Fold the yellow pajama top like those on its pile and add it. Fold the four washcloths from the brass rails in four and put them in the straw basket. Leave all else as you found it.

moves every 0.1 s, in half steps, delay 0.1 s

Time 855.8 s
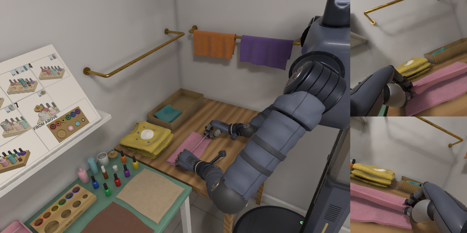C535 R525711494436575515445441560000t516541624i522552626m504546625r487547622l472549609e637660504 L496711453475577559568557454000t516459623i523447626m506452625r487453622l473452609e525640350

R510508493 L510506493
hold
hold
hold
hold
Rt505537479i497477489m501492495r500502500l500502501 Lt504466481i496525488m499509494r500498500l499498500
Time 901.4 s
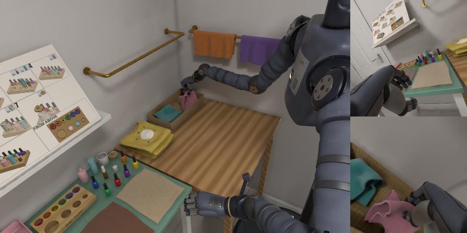C535 R503697582492599509420489559006t514533625i523555627m503553627r487549623l472549610e589652515 L504694381456584532586550488033t515478624i521429625m504429625r488428622l472426609e559617300

R480512516498500498500
R482516515498500498500
R484518513498500500500
R486522511498500500500
R487524508498500500500
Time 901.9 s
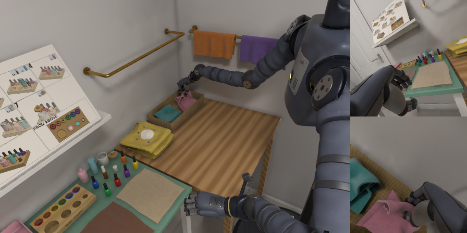C535 R498700586493600507420491559006t514532625i523555627m503553627r487549623l472549610e582647519 L504694381456584532586550488033t515478624i521429625m504429625r488428622l472426609e559617300

R489524508m502489495
R491522508
R493520505
R496516503
R498512500
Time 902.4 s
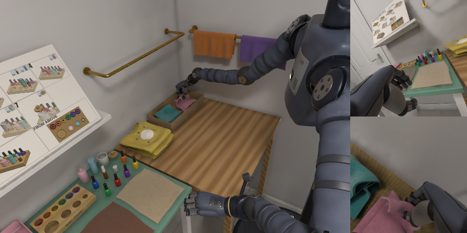C535 R495707588493600505420491559006t515532625i523555627m504553627r487549623l472549610e577642521 L504694381456584532586550488033t515478624i521429625m504429625r488428622l472426609e559617300

R500508500
hold
R500500500
hold
Rr501498499
Rt502520493i498490496m500496496r500503500l499505500
R500502500500500502500t501505498i498503499m499507498r500513500l498513501
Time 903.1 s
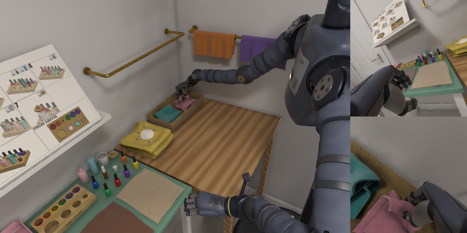C535 R495708588493600506420491559006t515532625i523555627m505553627r487549623l472549610e576641522 L504694381456584532586550488033t515478624i521429625m504429625r488428622l472426609e559617300

R498502500503500504500t500494499i499512498m500514498r500515499l499519500
R498502500503500506500t500491499i498512498m500513498r501511499l501515500
R498502500503500506500t501491500i499510498m500509499r501509499l501508499
R500502502505500505500t501496500i499504500m500503500l501504499
R498502502505500505500t500500501i500500501r500503500
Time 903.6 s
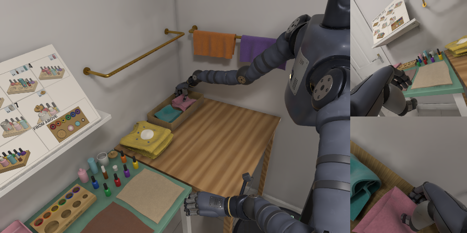C535 R494709588490599507420487559028t515525624i521569625m504569625r488566622l472569610e577642521 L504694381456584532586550488033t515478624i521429625m504429625r488428622l472426609e559617300

R498502500505500507500t500503500i500502500m500501500r500498500l500499500
R498502500503500506500t500509499i500499500m500499500l500497500
R500502500503500506500t501513497i500496499m500497499r500497500l500497500
R500500502503500504500i500495499
R500502500503500504500t500504499r500498500l500498500
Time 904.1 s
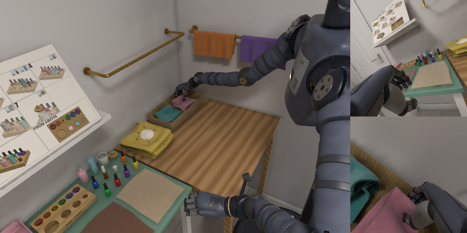C535 R494709589485598511421481558021t515532623i521569625m504568625r488566621l472568609e578644520 L504694381456584532586550488033t515478624i521429625m504429625r488428622l472426609e559617300

Rt500498501i500500501
Rt500496502i500502501m500500501
Rr500499500l500499500
Rm500499501r500498500l500498500
Rt500499500
Ri500499500
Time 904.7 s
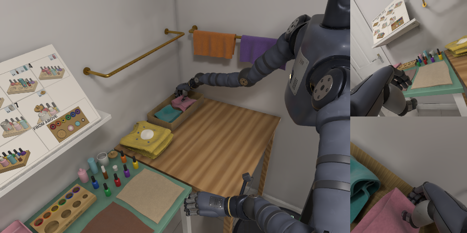C535 R494710589483598512421479558019t516533624i521568625m504566625r488562621l472565609e579644520 L504694381456584532586550488033t515478624i521429625m504429625r488428622l472426609e559617300

Rt500499500
Rt500498501l500499500
hold
R500500500502500502500
R498500502505500505500m500499500r500499500
R498500502505500507500
R498500500508500511500t500501500
R496498501508500513500l500499500
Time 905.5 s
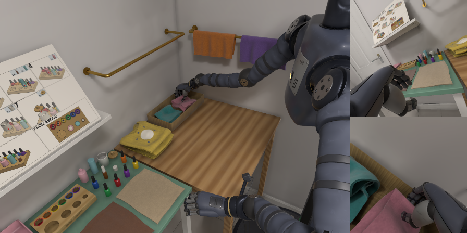C535 R493709589480597515422475557020t515531624i521567625m504565625r488561621l472563609e579645520 L504694381456584532586550488033t515478624i521429625m504429625r488428622l472426609e559617300

R496498503511500514500r500499500
R496492503511500514500
R498490502508500513500
R496480503508500511500
R498474502508500509500i500499500
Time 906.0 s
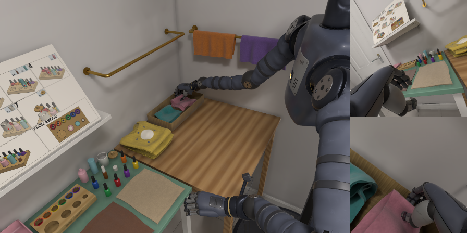C535 R492708590468592523426461555019t515532624i521567625m504565625r488560621l472563609e583647518 L504694381456584532586550488033t515478624i521429625m504429625r488428622l472426609e559617300

R496470499
R499472496
R501474496t500493500i500502500m500503500r500508500l500508500
R503474495
R503474493
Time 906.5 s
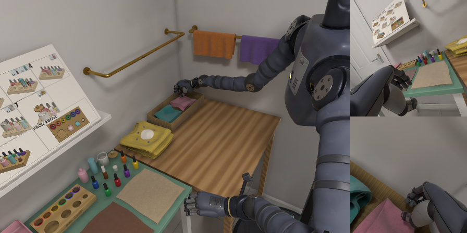C535 R491701590465590526427456553019t515532624i521566625m504565625r488561621l472563609e586650516 L504694381456584532586550488033t515478624i521429625m504429625r488428622l472426609e559617300

R505476491m500501500
R505476491497500496500
R503476491495500495500
R502478489495500495500e493506485
R504478485497500494500e495506483
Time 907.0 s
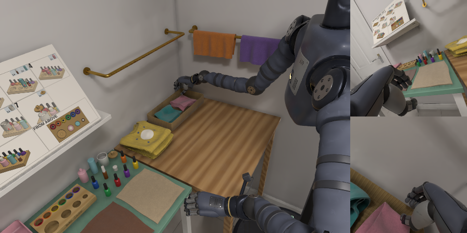C535 R493694588467591524427459554028t515525624i521568625m504568625r488568621l472570609e587652512 L504694381456584532586550488033t515478624i521429625m504429625r488428622l472426609e559617300

R506478485497500494500e499506484
R507480483495500495500e500506488
R509482482495500495500e502506487
R509482482497500494500e502506487
R509484480497500494500
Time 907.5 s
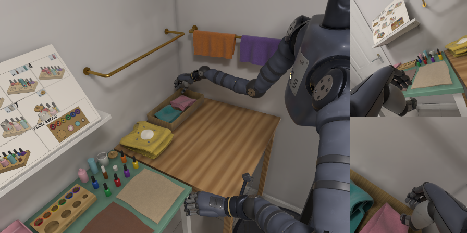C535 R494689584471593521425464555028t515525624i521568625m504568625r488568621l472570609e586654508 L504694381456584532586550488033t515478624i521429625m504429625r488428622l472426609e559617300

R509486482495500495500
R506488487
R504492489497500496500
hold
hold
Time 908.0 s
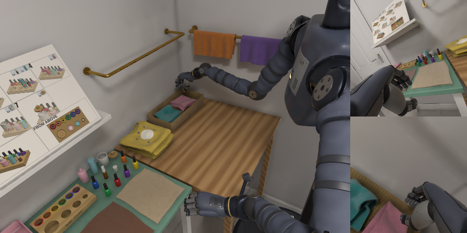C535 R496685579474595519424468556028t515525624i521568625m504568625r488568621l472570609e587655505 L504694381456584532586550488033t515478624i521429625m504429625r488428622l472426609e559617300

hold
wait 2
R500498500
Re500508500 L500498500e499504496
Re498518502 Le501506494
Re498524502 Le501510492
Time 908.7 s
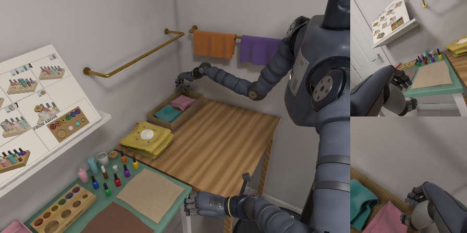C535 R496685579475595518423469557028t515525624i521568625m504568625r488568621l472570609e587656505 L504694381456584532586550488033t515478624i521429625m504429625r488428622l472426609e559618300

Re496526503 Le501510492
Re494530503 Le502512489
Re495532505 Le502514489
R500498500e493534505 Le502514489
Re493536505 L500498500e504514489
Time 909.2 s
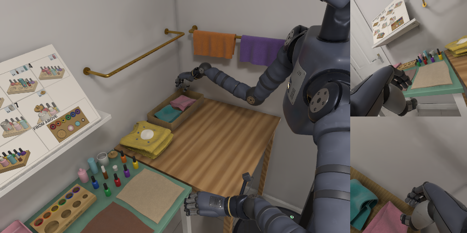C535 R496685579475595518423469557028t515525624i521568625m504568625r488568621l472570609e586663506 L504694381456584532586550488033t515478624i521429625m504429625r488428622l472426609e560621298

Re493536507 Le504516489
Re491536508 Le504516489
Re489536508 Le504516489
Re491534508 Le505516491
Re491530508 L500500500e505514491
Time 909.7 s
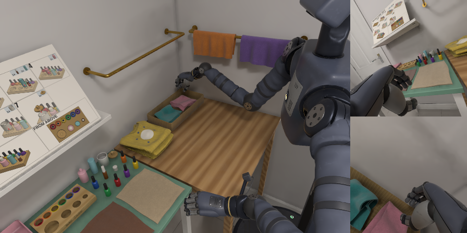C535 R496685579475595518423469557028t515525624i521568625m504568625r488568621l472570609e584673508 L504694381456584532586550488033t515478624i521429625m504429625r488428622l472426609e561625295

R500500500e493526507 Le503514493
Re493522505 Le503512495
Re495516505 Le503508495
L500502500
R500502500
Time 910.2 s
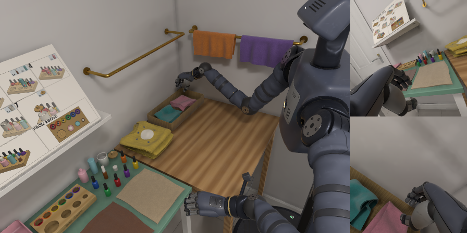C535 R496685579475595518423469557028t515525624i521568625m504568625r488568621l472570609e582679510 L504694381456584532586550488033t515478624i521429625m504429625r488428622l472426609e562628293

hold
hold
hold
R502500502500504500500t500495500i500505500m500505500r500505500l500505500
R503500504498510500500t500489500i500511500m500511500r500512500l501510500
R503500504494516499500l501509500
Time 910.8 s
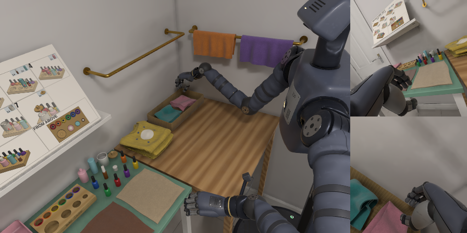C535 R496685579475595518424469557030t515524624i521569625m504569625r488570621l472572609e582679510 L504694381456584532586550488033t515478624i521429625m504429625r488428622l472426609e562628293

R505502503492520499500l500506500
R505500505492526499500e487500494
R505500507492528499500e492500501
R505502507492530499500e487496498
R505502507492530499500e481492493
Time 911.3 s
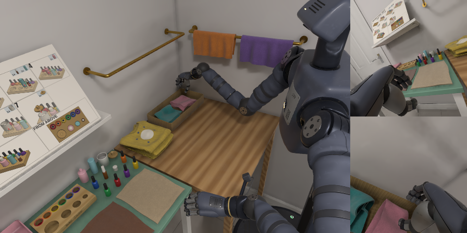C535 R498685580479596516437474573050t515514624i521579625m504579625r488580621l472582609e578679508 L504694381456584532586550488033t515478624i521429625m504429625r488428622l472426609e562629293

R505502505491528497500e484492499
R505504507491528497500e490492510
R506504509492530499500e487490506
R506504509492530499500
R503504508491528497500
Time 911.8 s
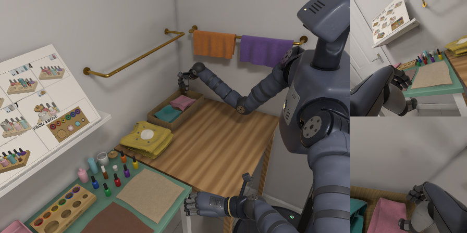C535 R499686582484598513459481589050t515514624i521579625m504579625r488580621l472582609e574677508 L504694381456584532586550488033t515478624i521429625m504429625r488428622l472426609e562629293

R503504508492528499500e481484507
R506504509492530499500e491484518
R506504511492530499500e486484515
R506504509492528501500
R506506509494528503500
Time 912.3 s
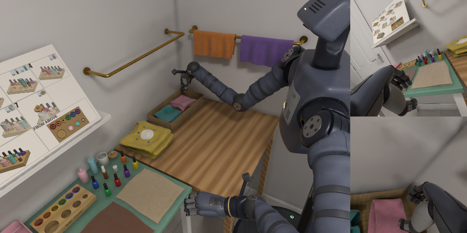C535 R501687584488599510482488598050t515514624i521579625m504579625r488580621l472582609e570673510 L504694381456584532586550488033t515478624i521429625m504429625r488428622l472426609e562629293

R506506509496530503500
R504506510499530504500
R502508512499530504500
R502510514499530504500
R502508514499530504500
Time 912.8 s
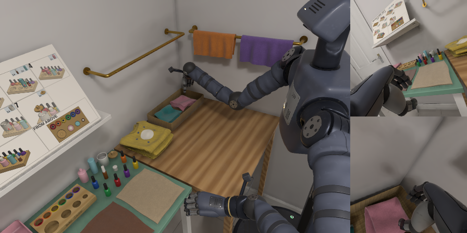C535 R502689587487599509509492599050t515514624i521579625m504579625r488580621l472582609e565670509 L504694381456584532586550488033t515478624i521429625m504429625r488428622l472426609e562629293

R502510512499530504500
R502510512499530504500
R502512512499530504500
R504514511499530504500
R502514510499530504500
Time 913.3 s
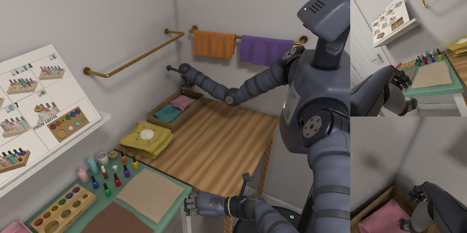C535 R502692591485598512539495592050t515514624i521579625m504579625r488580621l472582609e560664510 L504694381456584532586550488033t515478624i521429625m504429625r488428622l472426609e562629293

R501516508499530504500
R501518506499528504500
R503522504501520504500
R502526502500512502500
R500530502
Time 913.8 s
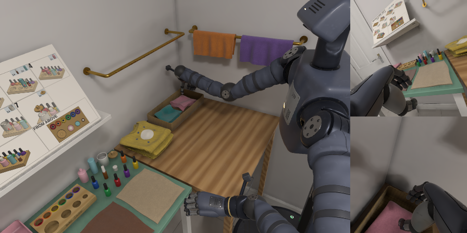C535 R503696592485598514560498580050t515514624i521579625m504579625r488580621l472582609e556659513 L504694381456584532586550488033t515478624i521429625m504429625r488428622l472426609e562629293

R500532502
R500528500
R502520500
R500510500
hold
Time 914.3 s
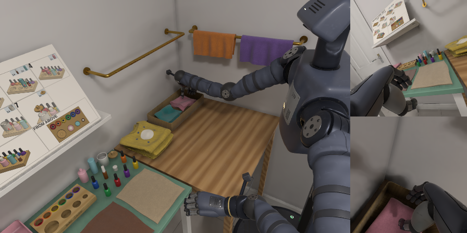C535 R503704593485598515563498578050t515514624i521579625m504579625r488580621l472582609e556659513 L504694381456584532586550488033t515478624i521429625m504429625r488428622l472426609e562629293

hold
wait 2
R500502500
R500506500
R500510500498500500500
R500512500
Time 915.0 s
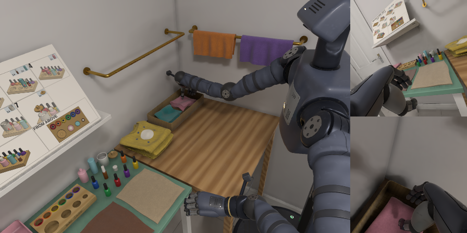C535 R503705593485598515563498578050t515514624i521579625m504579625r488580621l472582609e556659513 L504694381456584532586550488033t515478624i521429625m504429625r488428622l472426609e562629293

R500512500
R500512500498500502500
R500512500
R502512500496500503500
R502510500495500505500m500501500
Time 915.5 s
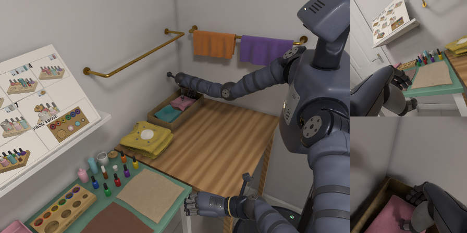C535 R502708593484598513563500578049t515514624i521579625m504578625r488580621l472582609e557658514 L504694381456584532586550488033t515478624i521429625m504429625r488428622l472426609e562629293

R500508502491500508500
R500508502489500508500m500502500
R500506502489500508500
R500510500489500508500
R500510500490500510500
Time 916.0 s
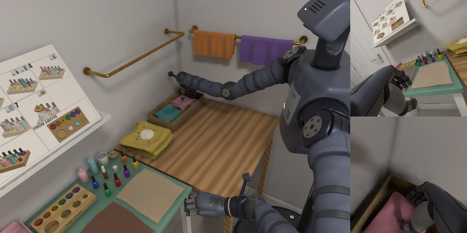C535 R502710592479597507563509577050t515514624i521579625m504579625r488580621l472582609e557658515 L504694381456584532586550488033t515478624i521429625m504429625r488428622l472426609e562629293

R500506500491500510500
R500506498491498508500
R497506496489498508500
R497506496491500508500r499499500
R497508496493500505500m499501500
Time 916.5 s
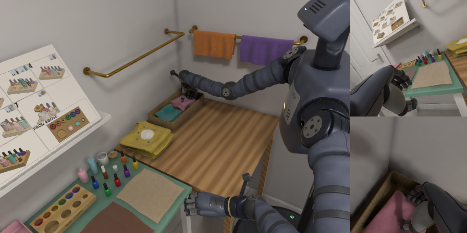C535 R502711592472596500562518577050t515514624i521579625m504579625r488580621l472582609e558659515 L504694381456584532586550488033t515478624i521429625m504429625r488428622l472426609e562629293

R497508496494500503500
R497508496i501500500
hold
Rm500502501r500500501
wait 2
R497506494i500501501m499502502r501500500
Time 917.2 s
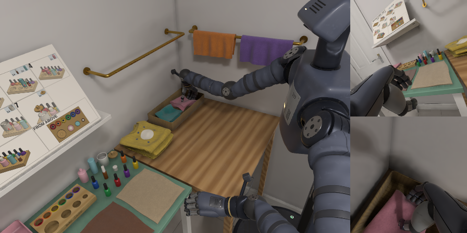C535 R502711591469595496561523576050t515514624i521579625m504579624r487580622l472582609e558658516 L504694381456584532586550488033t515478624i521429625m504429625r488428622l472426609e562629293

R495504493
R494504491
R492504489r500499500
R492506487
R489506486i499499499
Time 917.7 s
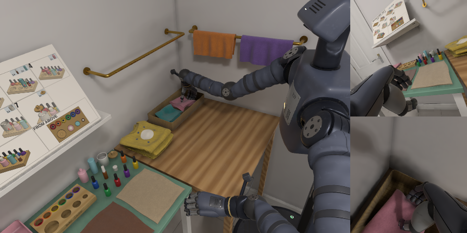C535 R501711590469595496561523576051t515514624i521580626m504580626r488580622l472582609e557659515 L504694381456584532586550488033t515478624i521429625m504429625r488428622l472426609e562629293

R489506486
R489506486
R489506486i500499500m500501500r500499499
R491506485m501500500
R492506489
